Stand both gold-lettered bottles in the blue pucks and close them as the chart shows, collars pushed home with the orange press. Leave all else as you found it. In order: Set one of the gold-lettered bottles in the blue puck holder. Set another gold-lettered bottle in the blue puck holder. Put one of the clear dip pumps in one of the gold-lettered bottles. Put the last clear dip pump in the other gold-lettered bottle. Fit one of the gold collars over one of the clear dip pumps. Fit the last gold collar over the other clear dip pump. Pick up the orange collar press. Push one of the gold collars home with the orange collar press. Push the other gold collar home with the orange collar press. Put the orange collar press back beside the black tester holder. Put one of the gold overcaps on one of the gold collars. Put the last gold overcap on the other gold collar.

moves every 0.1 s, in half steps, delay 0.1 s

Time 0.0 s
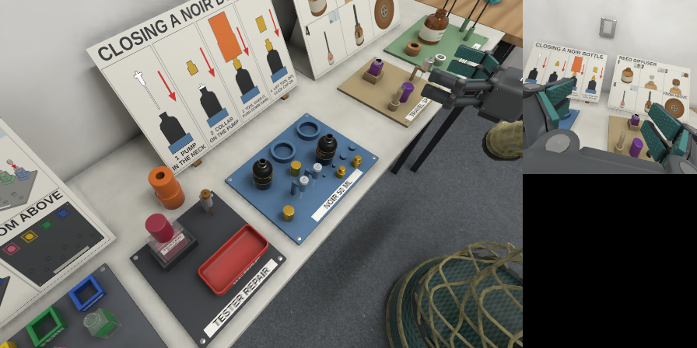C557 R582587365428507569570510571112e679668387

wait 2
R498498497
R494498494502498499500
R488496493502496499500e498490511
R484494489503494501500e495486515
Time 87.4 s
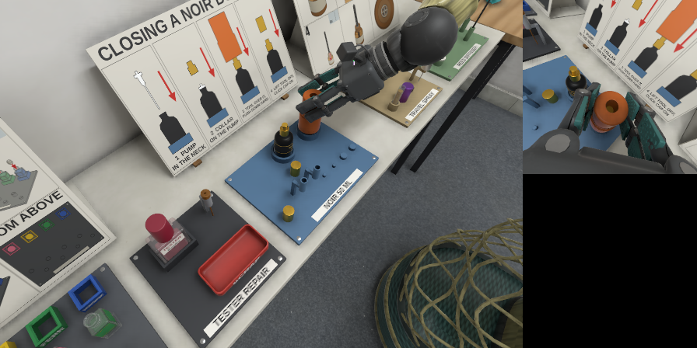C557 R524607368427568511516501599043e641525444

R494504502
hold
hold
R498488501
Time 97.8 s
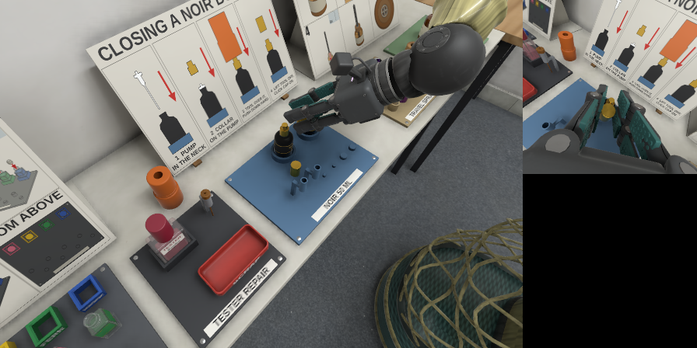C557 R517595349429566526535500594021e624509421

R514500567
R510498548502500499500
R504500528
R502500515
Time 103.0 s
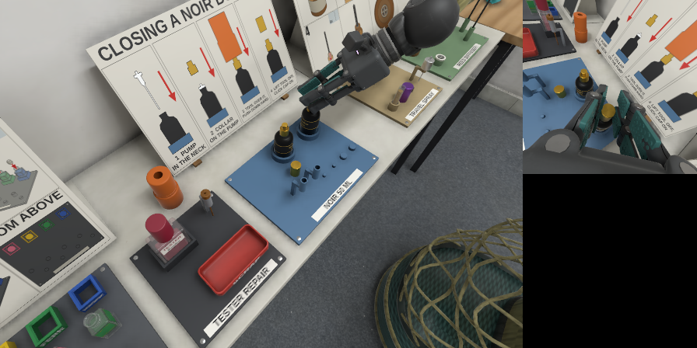C557 R524603367425566498497500600021e648520446

R500506500
R500506500
R502504499500500500512
hold
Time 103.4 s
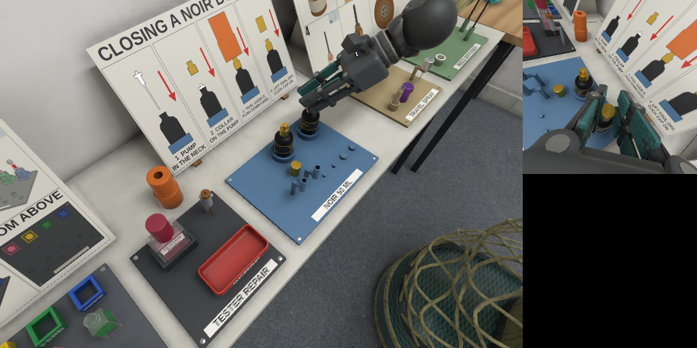C557 R524604367425566497497500600021e648521446

hold
hold
hold
hold
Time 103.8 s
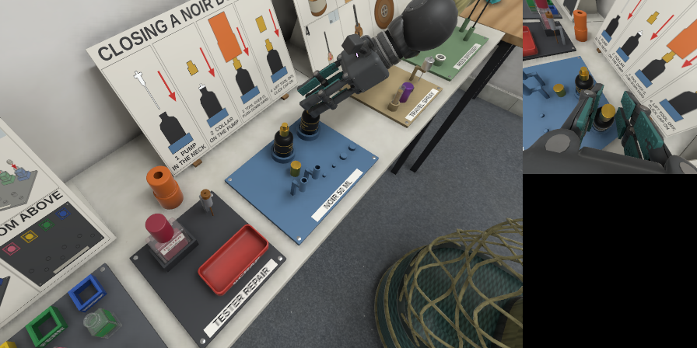C557 R524604367425566497497500600033e648521446

R500484500
R500468500
R499454498
R498452494
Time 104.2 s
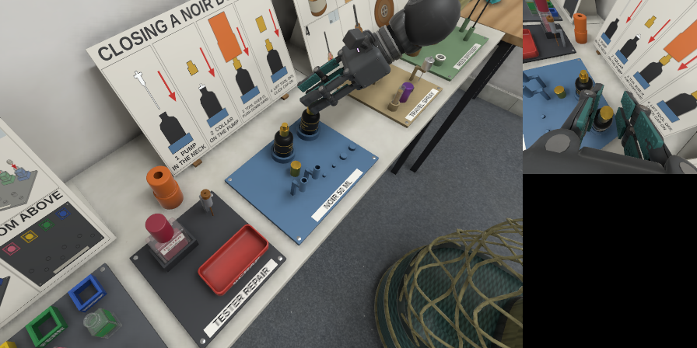C557 R524601367425566497497500600033e649519445

R495464489500506500500
R494482483501514502500
R491494475501522502500
R489500469501528502500
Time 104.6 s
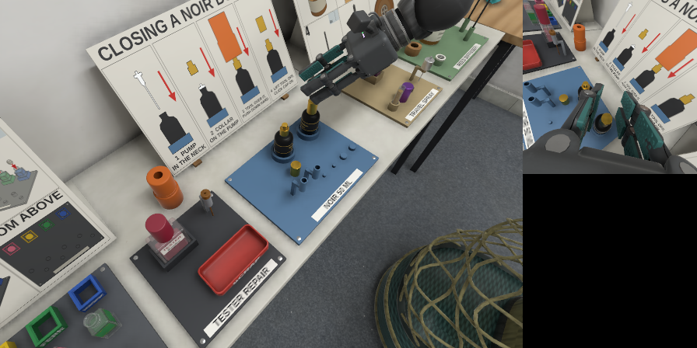C557 R524593365425566501501500600033e648513442

R487502461501534502500
R485500458501536502497
R486500459501536502500
R487500461501536502500
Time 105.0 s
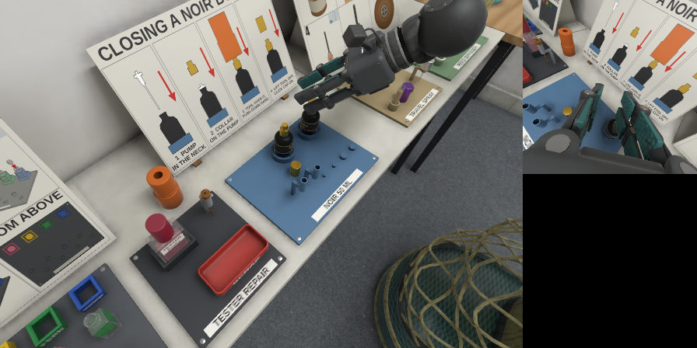C557 R521593357427565519525500597030e635511432

R487500458501538502500
R486500456501538502500
R486506456501536502500
R487516458501534502500
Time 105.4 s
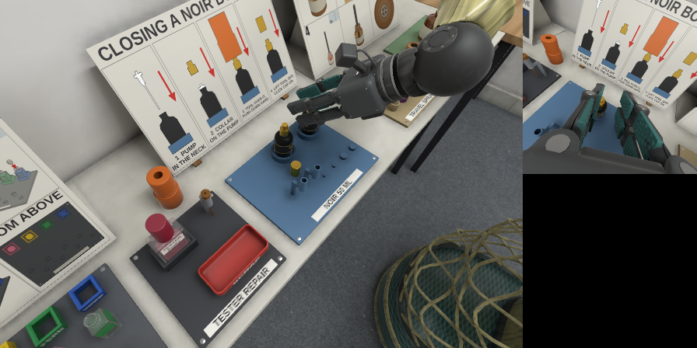C557 R518593348435564541553500585030e616507412

R487540461501528502500
R489562464502518499500
R493562474502510499500
R496546486
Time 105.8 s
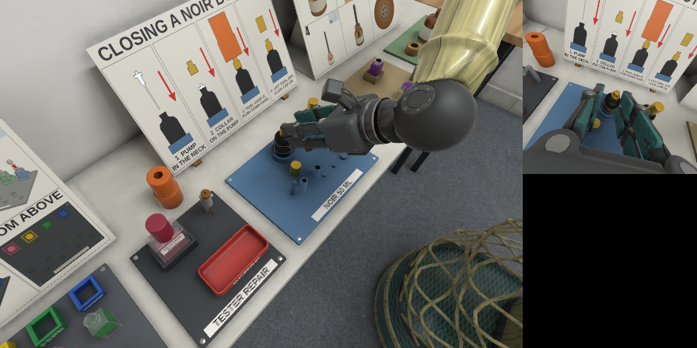C557 R515603339443564552568500574030e603513400

R500528493
R500516496
hold
hold
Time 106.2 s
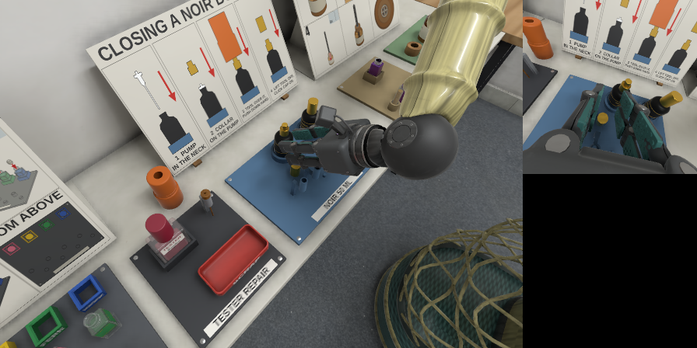C557 R515609338444563553568500573030e601515398

hold
hold
hold
R502512499
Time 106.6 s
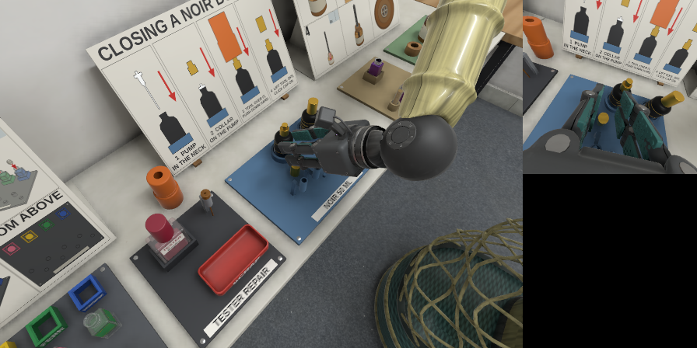C557 R515609338444563553568500573030e601515399

R503526501
R502536499
R502538499
R502534499
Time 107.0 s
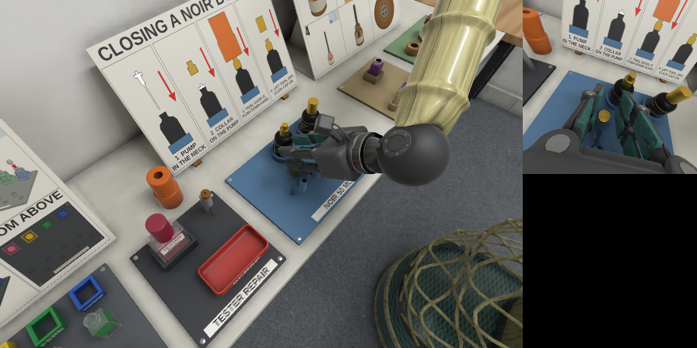C557 R515615338444563553568500573030e598519398

R500528500
R500520500
R500512500
hold
